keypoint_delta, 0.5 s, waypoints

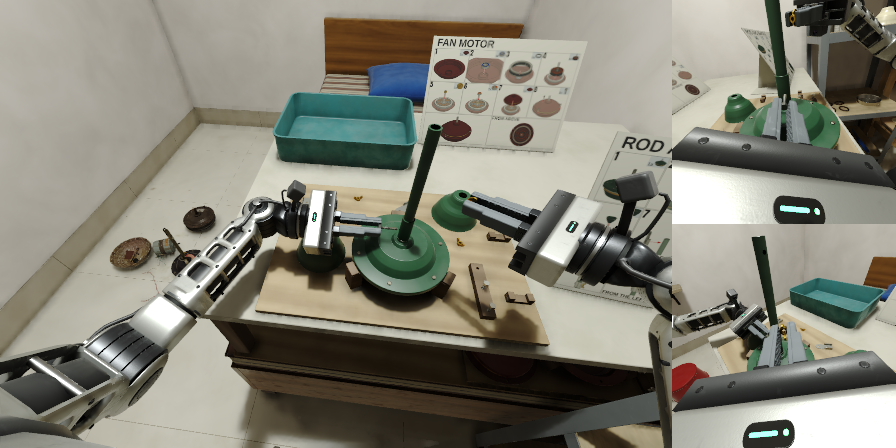R 197 277 278, -68 16 71, 70 -14 70, 10. L 69 381 327, 99 0 -11, -11 34 -93, 9. Base. Head 8 49. Camera 512, 0 75 66, 100 0 0

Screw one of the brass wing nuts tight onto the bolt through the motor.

R489560539467458452444456443 L500500500501497508499503492 B500500500 E499500
